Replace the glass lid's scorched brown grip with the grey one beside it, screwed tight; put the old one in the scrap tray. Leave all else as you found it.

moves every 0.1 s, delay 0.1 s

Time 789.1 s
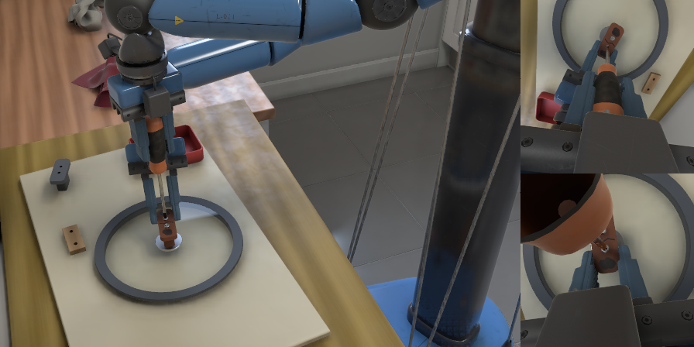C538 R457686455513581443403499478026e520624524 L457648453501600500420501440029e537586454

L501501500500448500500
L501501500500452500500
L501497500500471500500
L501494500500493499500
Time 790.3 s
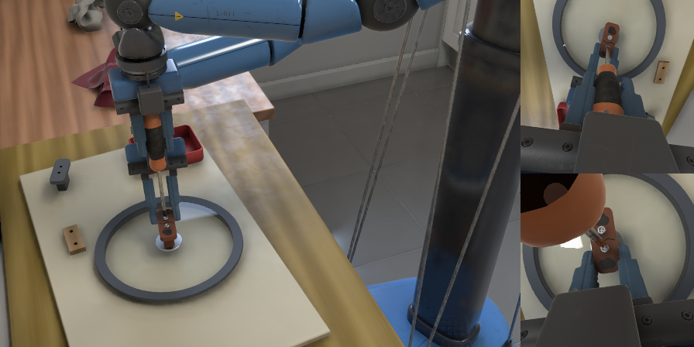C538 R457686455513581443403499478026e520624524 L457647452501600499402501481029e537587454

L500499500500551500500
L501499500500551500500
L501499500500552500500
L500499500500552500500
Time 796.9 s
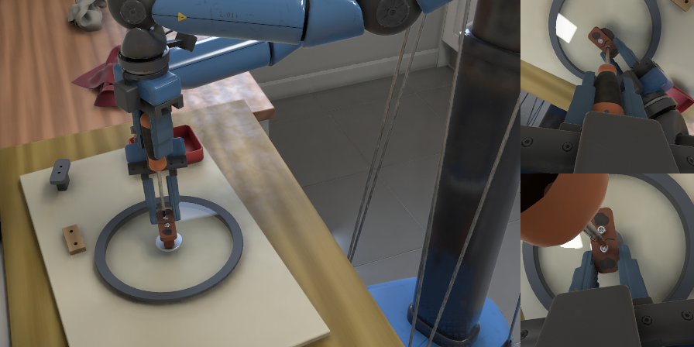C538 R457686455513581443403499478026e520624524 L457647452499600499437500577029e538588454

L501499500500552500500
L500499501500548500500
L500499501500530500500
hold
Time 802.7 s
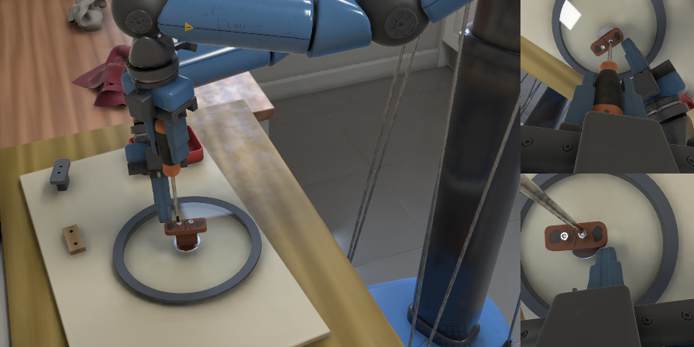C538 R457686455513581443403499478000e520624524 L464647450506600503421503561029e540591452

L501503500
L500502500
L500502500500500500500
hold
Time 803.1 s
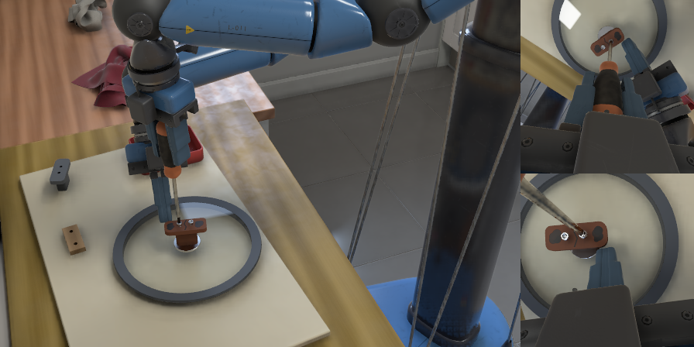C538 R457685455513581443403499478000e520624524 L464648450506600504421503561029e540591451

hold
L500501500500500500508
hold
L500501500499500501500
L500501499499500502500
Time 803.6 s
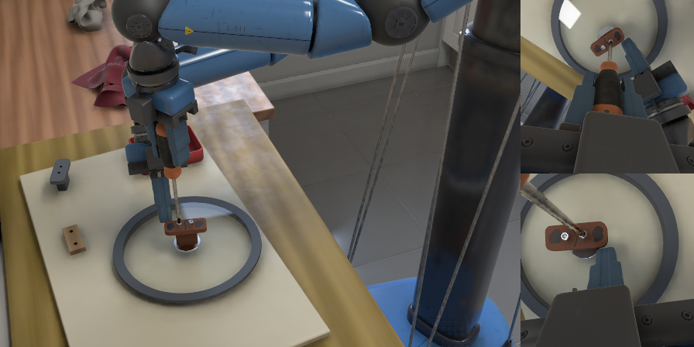C538 R457685455513581443403499478000e520624524 L464648450506600504421503561029e540591451

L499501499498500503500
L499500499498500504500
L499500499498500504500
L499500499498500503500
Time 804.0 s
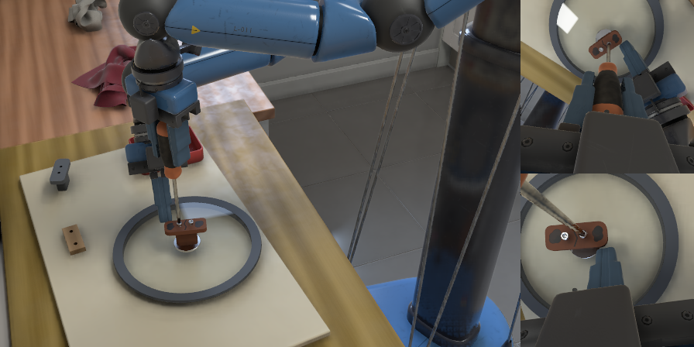C538 R457686455513581443403499478000e520624524 L464648450502600502421501561030e542593452

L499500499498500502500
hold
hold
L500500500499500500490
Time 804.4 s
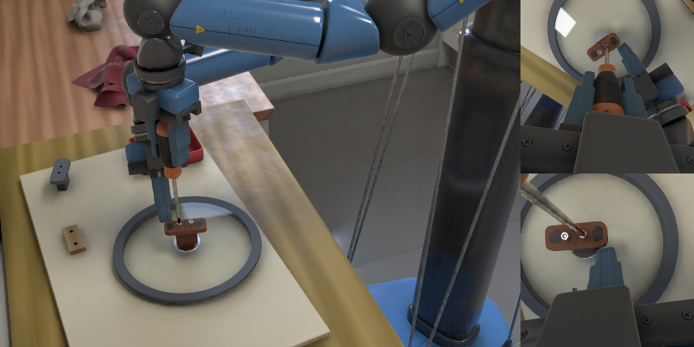C538 R457685455513581443403499478000e520624524 L463648449500600500421500561030e543595452

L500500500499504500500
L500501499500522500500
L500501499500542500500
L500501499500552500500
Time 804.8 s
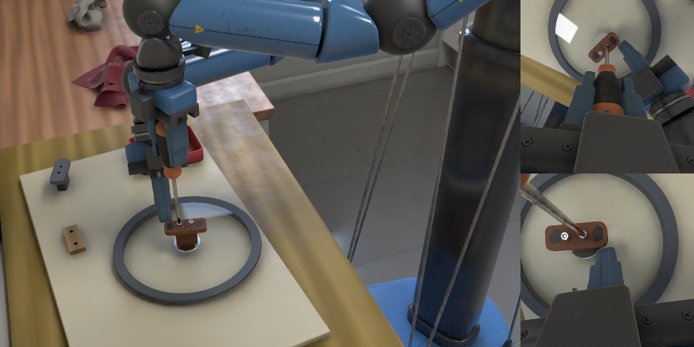C538 R457685455513581443403499478000e520624524 L463648449500600501437500577029e543594452

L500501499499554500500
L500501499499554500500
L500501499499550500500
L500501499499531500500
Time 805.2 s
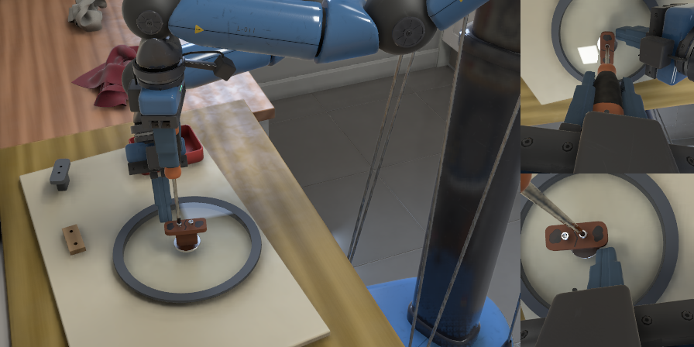C538 R457685455513581443403499478000e520624524 L463648449501600500512499599029e543594452

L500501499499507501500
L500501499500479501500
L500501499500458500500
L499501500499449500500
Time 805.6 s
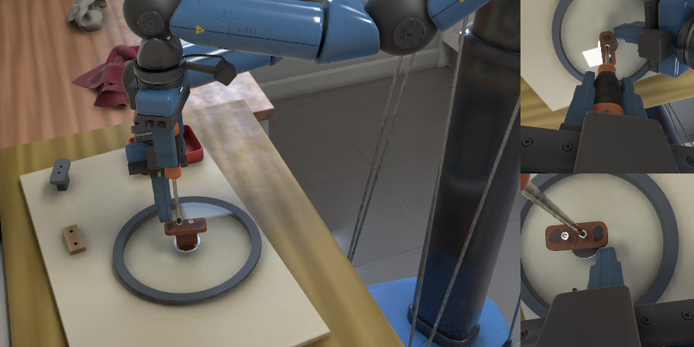C538 R457685455513581443403499478000e520624524 L464648449500600501508499600029e543595452

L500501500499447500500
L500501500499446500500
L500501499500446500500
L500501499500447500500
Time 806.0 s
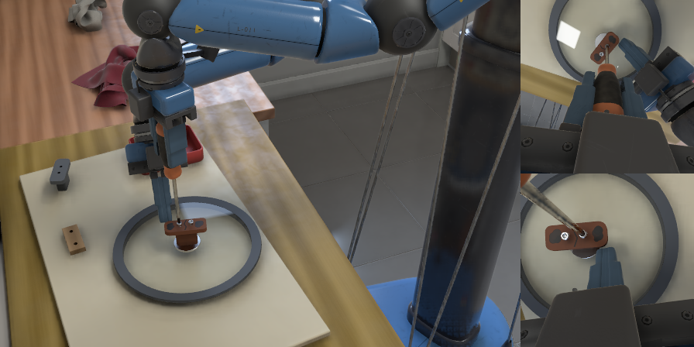C538 R457685455513581443403499478000e520624524 L463648449500600500434500575029e543594452

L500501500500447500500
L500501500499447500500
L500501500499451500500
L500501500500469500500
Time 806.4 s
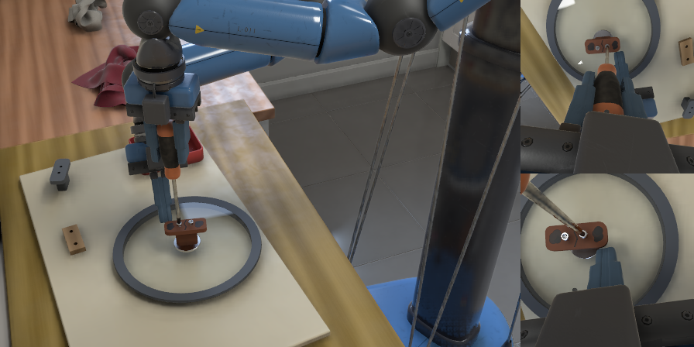C538 R457685455513581443403499478000e520624524 L463648449500600500400500505029e543594452

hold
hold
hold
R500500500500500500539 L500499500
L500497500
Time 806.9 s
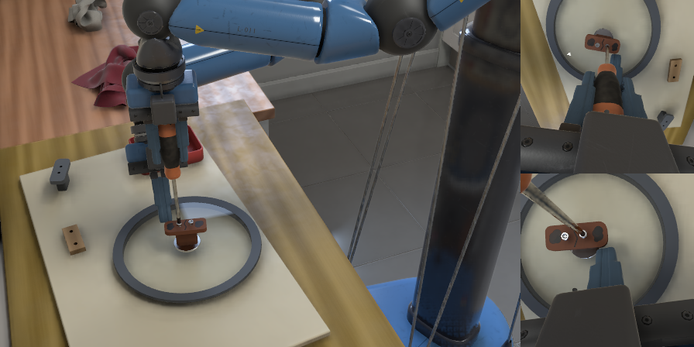C538 R457685455513581443403499478000e520624524 L463648449500600501401500487029e543594452

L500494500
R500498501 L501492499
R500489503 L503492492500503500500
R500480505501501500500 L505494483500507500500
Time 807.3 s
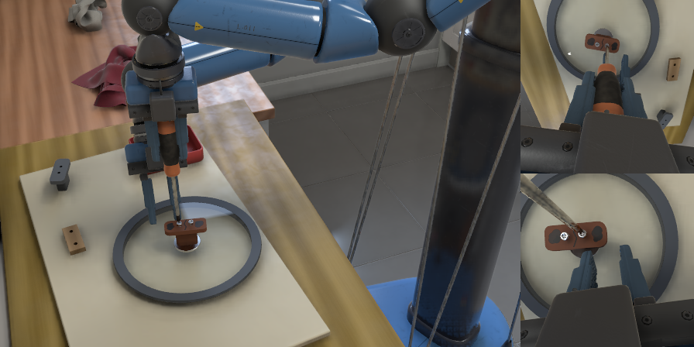C538 R457685455513581443403499478036e520624524 L463646449500600500401500487029e543595452

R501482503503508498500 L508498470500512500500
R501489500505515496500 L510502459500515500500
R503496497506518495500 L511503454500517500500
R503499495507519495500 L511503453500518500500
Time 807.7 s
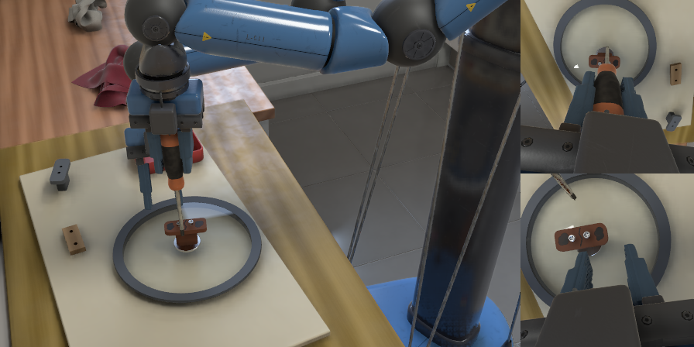C538 R457679456508583445401503489039e523625525 L466646437500600501400500504029e545597446

R503500496508520495500 L511504454500518500500
R503500497507520495500 L510504458499517500500
R504500497507520495500 L508502467499513500500
R504500497507520495500 L506501478500509500500
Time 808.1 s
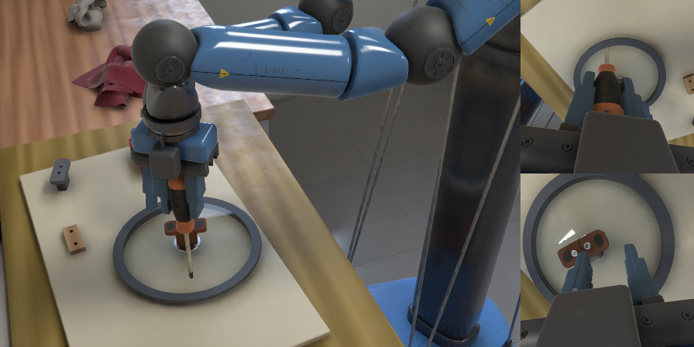C538 R458678454499588453403510520039e526625525 L471648417500600501405500530029e548598437

R504500497507520495500 L503500489500505500500
R503500497507520495500
R503500497507520495500 L500499500
R504500498507520494500
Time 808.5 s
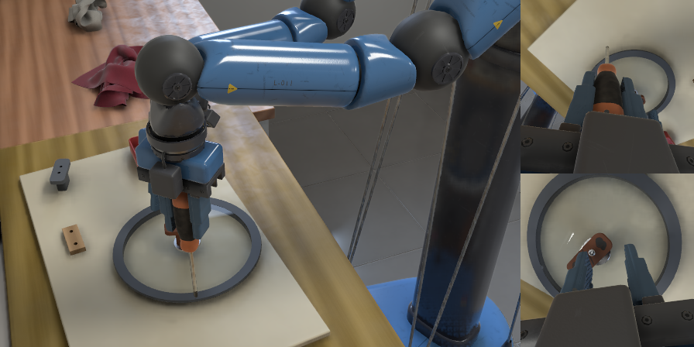C538 R460679453494593465414513550039e526625524 L473648410500600501408500539029e549597435

R505499498507520494500 L500499500
R505499497508520495500
R505500497508519495500
R505500497507520495500
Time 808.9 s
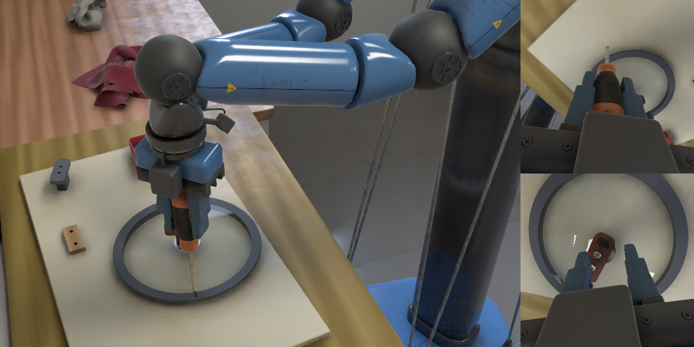C538 R462679452492597478435512575039e524624520 L473648410500600500408500539029e548597435

R505499497507520495500
R506500497507520495500
R505499498507519495500
R505499498507518495500
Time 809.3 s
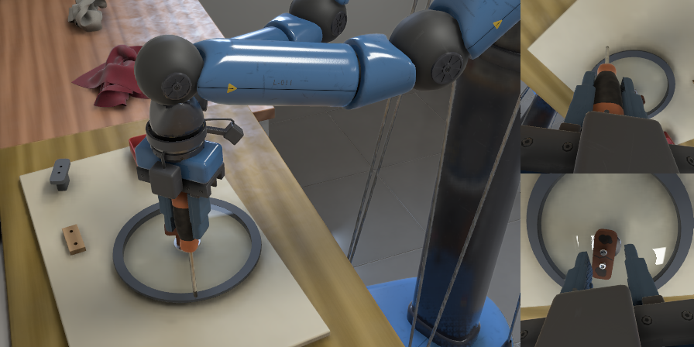C538 R464679451495599491461507592039e521623515 L473648410500600500408500538029e549597435

R504499498505514496500
R503499498503510497500
R502500499502505499500
hold
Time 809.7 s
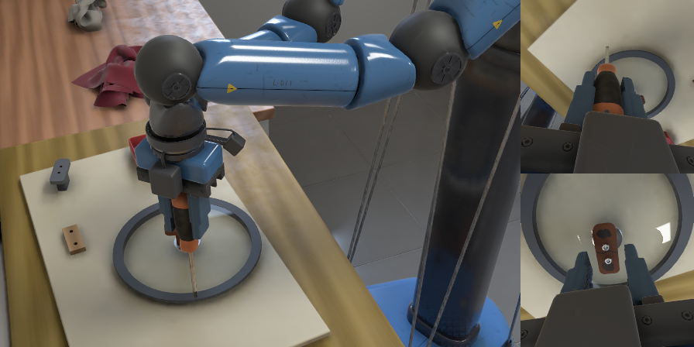C538 R466679450500600499482501598039e518621510 L473648410500600500408500538029e549597435

hold
hold
R501503500500499499480
R502507500500498499500
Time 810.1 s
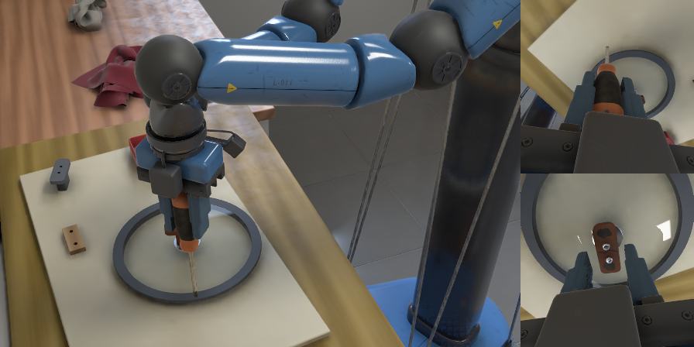C538 R466679449500600500483500599039e518621510 L473648410500600500408500538029e549597435

R502508500
R501506500
R501503501
hold
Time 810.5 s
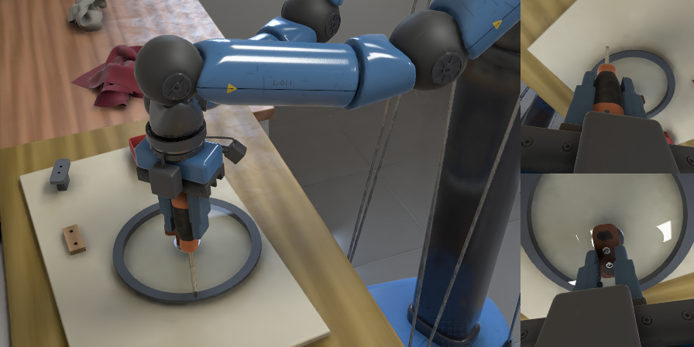C538 R466682449501600500482500598019e518621510 L473648410500600500408500538029e549597435

hold
hold
R500500500500500500495
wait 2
R500499500
hold
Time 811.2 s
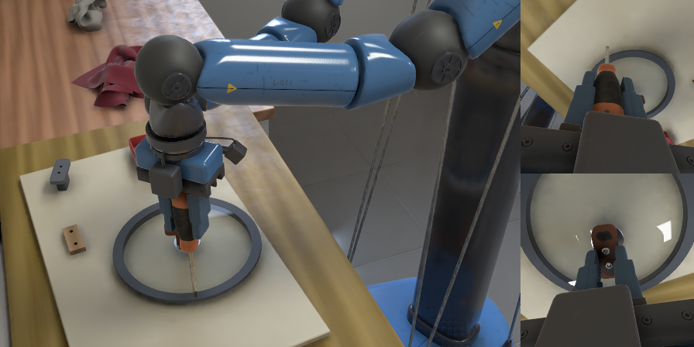C538 R466682450501600500482500598018e518621510 L473648410500600500408500538029e549597435

R500499500500500500496
hold
R500500500500500500497
hold
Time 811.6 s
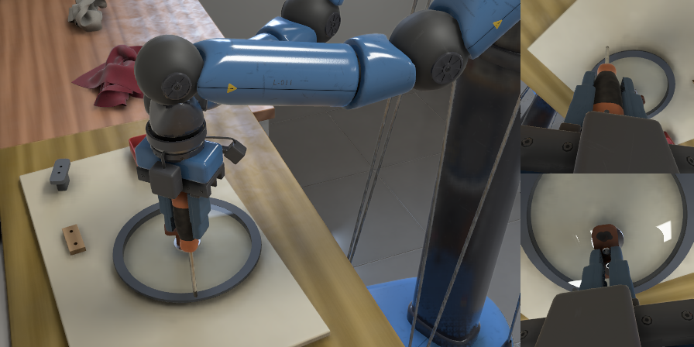C538 R466682450501600500482500598010e518621510 L473648410500600500408500538029e549597435

hold
hold
R501499500500500500497
R501498500
R501497500
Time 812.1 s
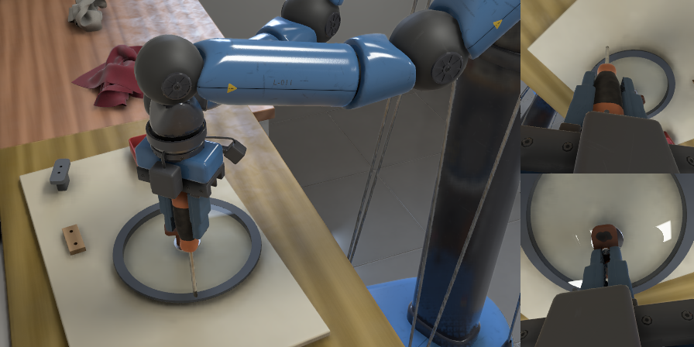C538 R466682450501600500482500598008e518621510 L473648410500600500408500538029e549597435

R500497500
hold
hold
hold
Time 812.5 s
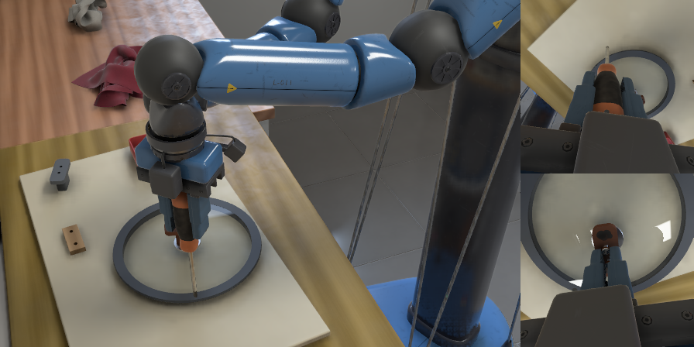C538 R466681449501600500482500598008e518621510 L473648410500600500408500538029e548597435

R501496500
R501493500
R500490501
R500489501
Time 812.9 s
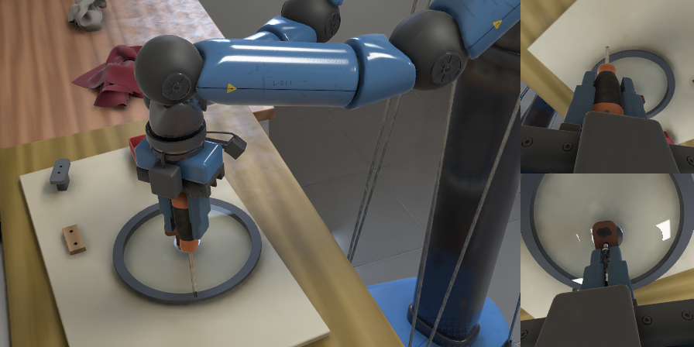C538 R466679449501600500482500598008e518621510 L473648410500600500408500538029e549597435

R500489500
R500490500
R500494500
hold
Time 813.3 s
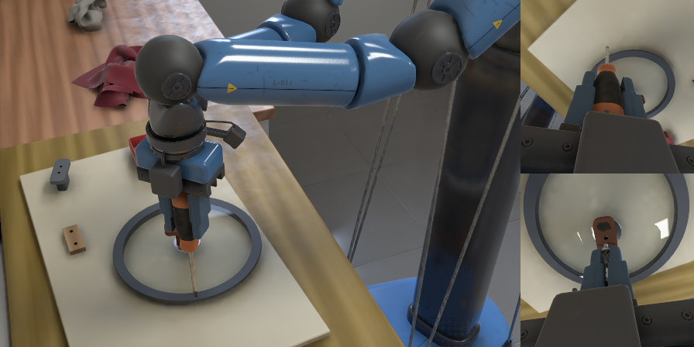C538 R466675450501600500482500598008e518621510 L473648410500600500408500538029e549597435

hold
R501499500
R500499501
R495500504500496500500
R489500507500492500500
R482499510499488500500
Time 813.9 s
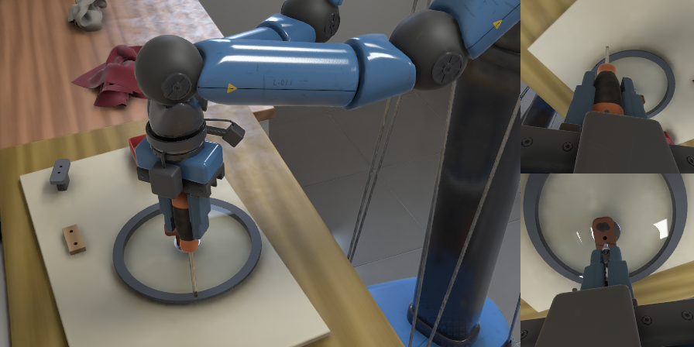C538 R465674450501600500479500598008e518621510 L473648410500600500408500538029e549597435

R477499513499485500500
R476500515500484501500
R475500516501483501500
R475499515500483500500
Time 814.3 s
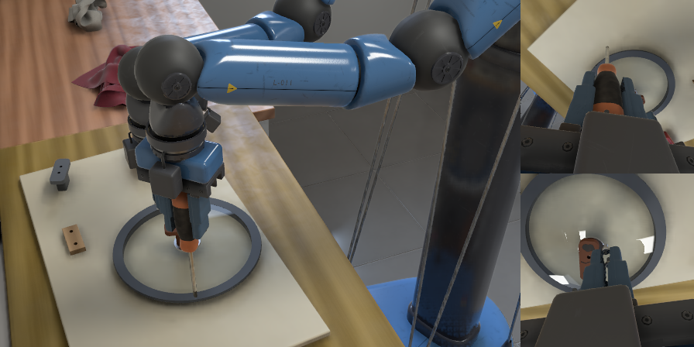C538 R456674455500600500459501591008e514620510 L473648410500600500408500538029e549597435

R475499515500483500500
R475500515500483500500
R475500515500482500500
R475500515500482501500
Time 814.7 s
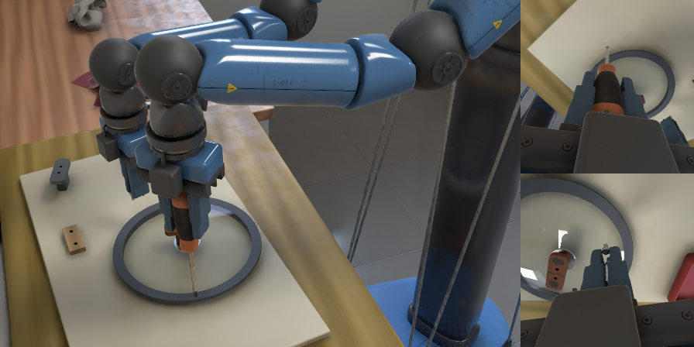C538 R445674462501600500437501578008e508618510 L473648410500600500408500538029e549597435

R475499515500483501500
R475500515500483500500
R475501515500483500500
R475502516500483500500
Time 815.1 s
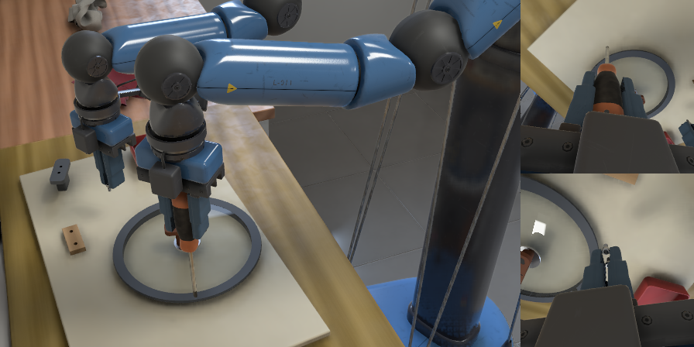C538 R433675468501600500419501558008e501616510 L473648410500600500408500538029e549597435

R475504515500483501500
R475505515500483501500
R475506515500483500500
R475505515500483500500
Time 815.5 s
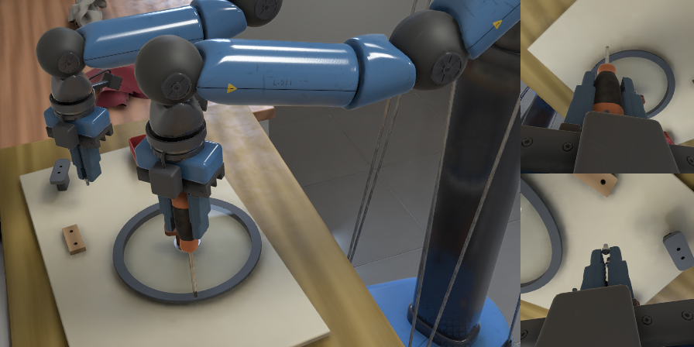C538 R422677475500600500406501535008e493612511 L473648410500600500408500538029e549597435

R475505515500483501500
R476506515500483501500
R478505513500484500500
R482504510500488500500
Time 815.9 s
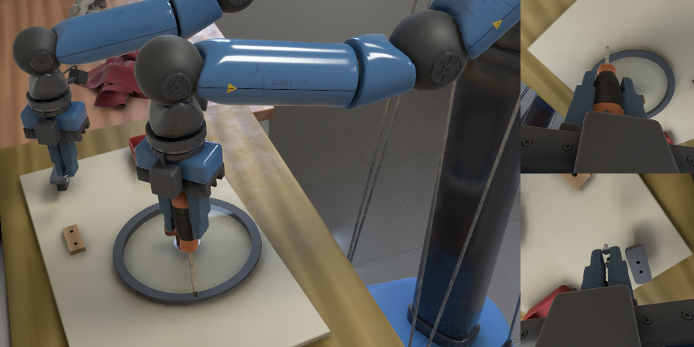C538 R411680481500600500400500509008e483605511 L473648410500600500408500538029e549597435

R488502508500492501500
R494501504500496501500
hold
R501499500
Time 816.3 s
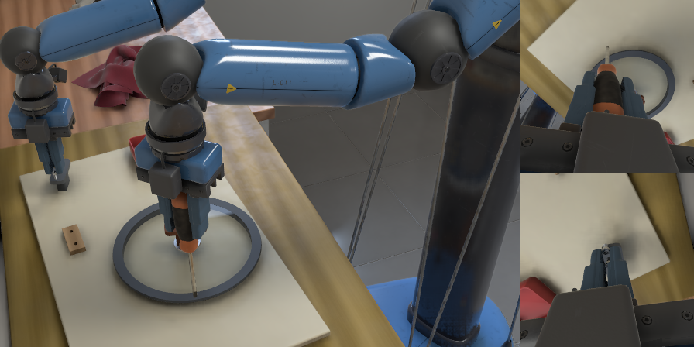C538 R405681485500600500400500496008e477600511 L473648410500600500408500538029e549597435

hold
hold
hold
hold
R499501508
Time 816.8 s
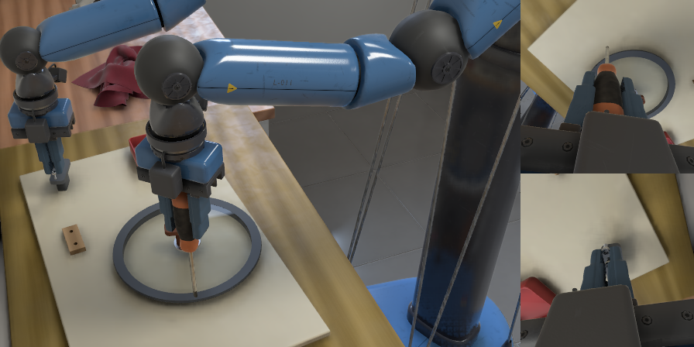C538 R405681485500600500400500496008e477600511 L473648410500600500408500538029e549597435

R498502515
R497503519
R497503518
R498505511
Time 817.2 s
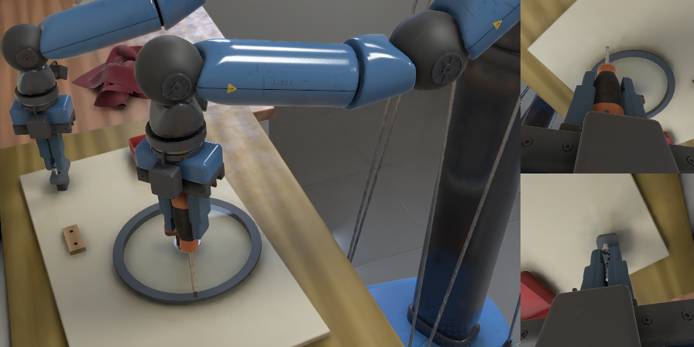C538 R404682490500600500400500496008e477600514 L473648410500600501408500538029e549597435

R499506505
R500503501
hold
hold
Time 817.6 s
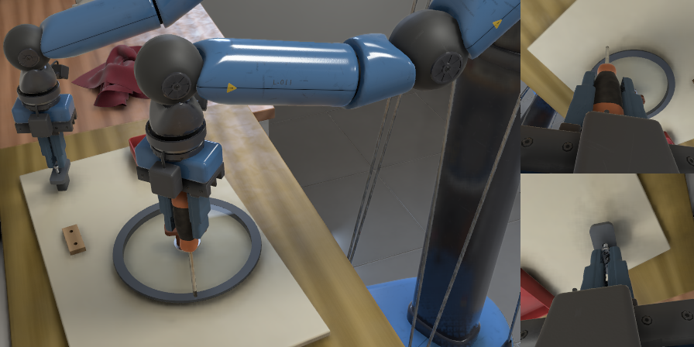C538 R403684493500600500400500496008e476600515 L473648411500600500408500538029e549597435

R501500500
hold
R501500500500499500500
R501501500
R500502500
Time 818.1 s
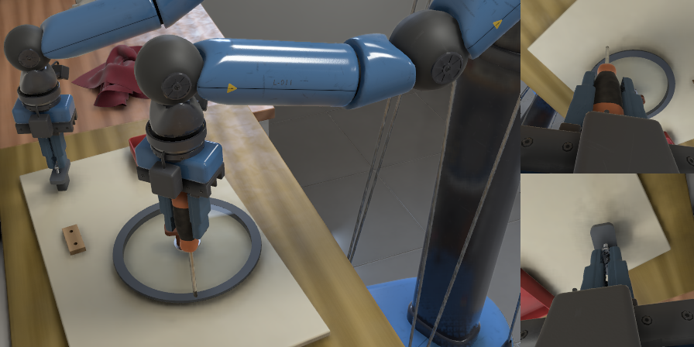C538 R404684493500600500400500495008e476600515 L473648410500600500408500538029e549597435

R500502500
R500503501
R500504501
hold
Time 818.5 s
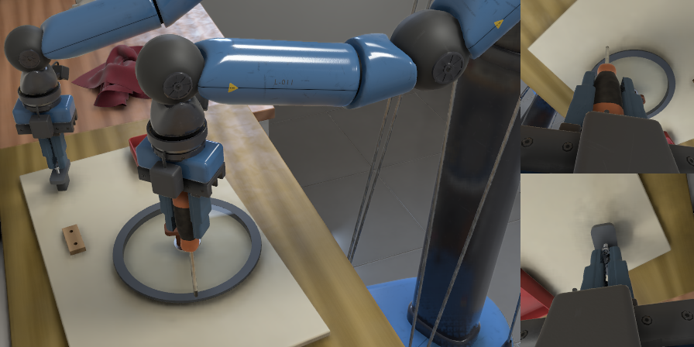C538 R404684493500600500400500495008e476599515 L473648410500600500408500538029e549597435

hold
R500503500
R500501500
R500500500
R500499500
hold
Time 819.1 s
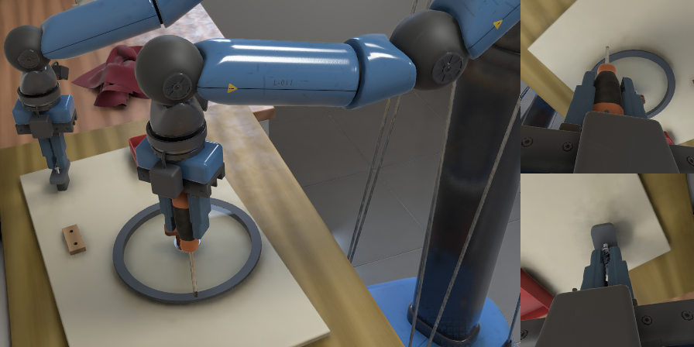C538 R403684493500600500400500495008e476600515 L473648410500600500408500538029e549597435

hold
hold
R501499501
hold
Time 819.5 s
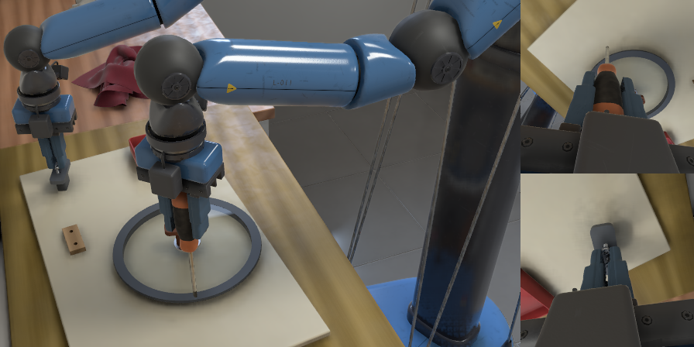C538 R403684493500600500400500495008e476600515 L473648410500600500408500538029e548597435

hold
R500500500
R500501500
R500502500
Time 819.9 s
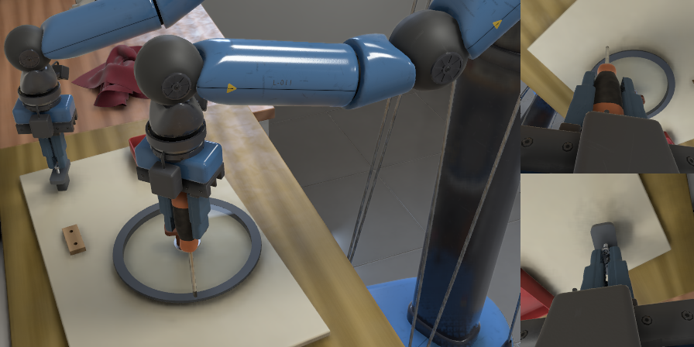C538 R404685493500600500400500495008e476600515 L473648410500600500408500538029e549597435

hold
R500501500
R501501500
hold
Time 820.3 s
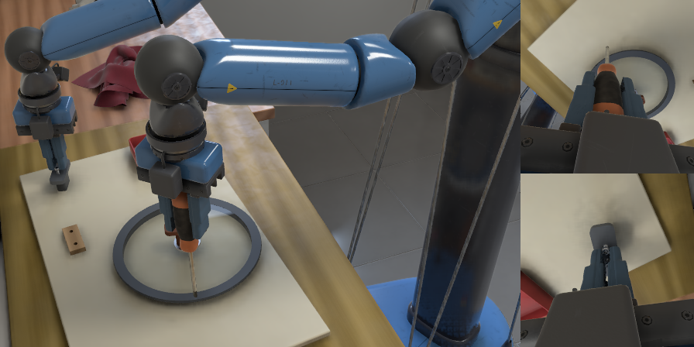C538 R403685493500600500400500495008e476599515 L473648410500600500408500538029e549597435

hold
hold
R500501500
R500503500
R500503500
